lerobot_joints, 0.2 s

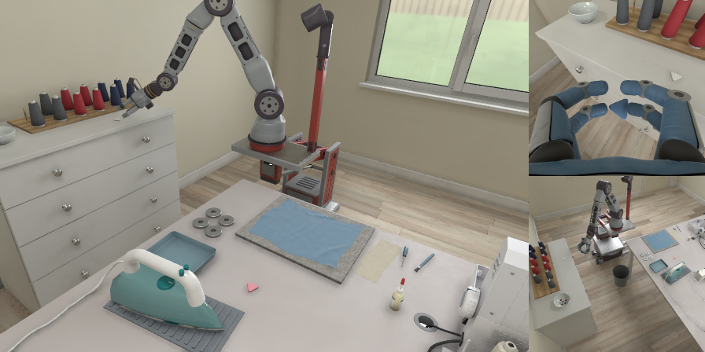R joints 57 23 127 -1 -26 91, 649 -528 954, 46 -69 -56, -83 -55 0, 14, tips 18 -18 129, 18 12 127, -18 21 131, -18 -21 131. Torso joints 347. Base. Camera 1523 756 1437, -75 -47 -47, -55 83 5
{"j1.pos": 56.9, "j2.pos": 23.0, "j3.pos": 127.1, "j4.pos": -0.9, "j5.pos": -25.8, "j6.pos": 90.8, "grip.pos": 11, "thumb_x.pos": 18.4, "thumb_y.pos": -17.7, "thumb_z.pos": 128.5, "index_x.pos": 18.4, "index_y.pos": 12.1, "index_z.pos": 127.3, "middle_x.pos": -18.4, "middle_y.pos": 21.3, "middle_z.pos": 130.7, "ring_x.pos": -18.4, "ring_y.pos": -21.5, "ring_z.pos": 131.0, "t1.pos": 346.8, "forward.pos": 0.0, "left.pos": 0.0, "turn_left.pos": 0.0}

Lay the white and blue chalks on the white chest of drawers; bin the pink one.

{"j1.pos": 61.6, "j2.pos": 24.8, "j3.pos": 124.0, "j4.pos": 0.1, "j5.pos": -24.1, "j6.pos": 89.8, "grip.pos": 11, "thumb_x.pos": 18.4, "thumb_y.pos": -18.3, "thumb_z.pos": 127.8, "index_x.pos": 18.4, "index_y.pos": 12.1, "index_z.pos": 127.5, "middle_x.pos": -18.4, "middle_y.pos": 12.8, "middle_z.pos": 127.2, "ring_x.pos": -18.4, "ring_y.pos": -12.5, "ring_z.pos": 127.0, "t1.pos": 346.7, "forward.pos": 0.0, "left.pos": 0.1, "turn_left.pos": 0.0}
